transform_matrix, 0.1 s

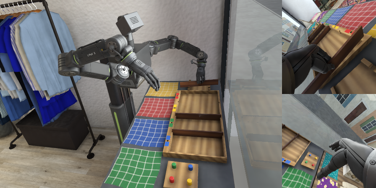R 361 -438 473, 0 0 -100, 100 0 0, 81, tips 13 -10 103, 18 89 104, 3 90 105, -11 90 102, -24 88 86. L 423 308 104, 0 0 -100, -5 100 0, 2, tips 14 -29 104, 18 -45 106, 3 -42 104, -12 -38 102, -23 -39 91. Base. Camera 692 -1072 844, -43 75 -49, 90 42 -15
right matrix: 0.000 1.000 -0.002 0.361 1.000 0.000 0.001 -0.438 0.001 -0.002 -1.000 0.473; gripper: 0.081; thumb: 0.013 -0.010 0.103; index: 0.018 0.089 0.104; middle: 0.003 0.090 0.105; ring: -0.011 0.090 0.102; little: -0.024 0.088 0.086
left matrix: -0.999 -0.047 -0.001 0.423 -0.047 0.999 0.005 0.308 0.001 0.005 -1.000 0.104; gripper: 0.002; thumb: 0.014 -0.029 0.104; index: 0.018 -0.045 0.106; middle: 0.003 -0.042 0.104; ring: -0.012 -0.038 0.102; little: -0.023 -0.039 0.091
base: 0.000 0.000 0.000

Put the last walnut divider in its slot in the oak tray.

right matrix: 0.000 1.000 -0.003 0.361 1.000 0.000 0.002 -0.438 0.002 -0.003 -1.000 0.473
left matrix: -0.999 -0.047 0.002 0.430 -0.047 0.999 0.000 0.260 -0.002 0.000 -1.000 0.104; gripper: 0.000; thumb: 0.015 -0.064 0.084; index: 0.015 -0.020 0.092; middle: 0.003 -0.038 0.101; ring: -0.009 -0.031 0.098
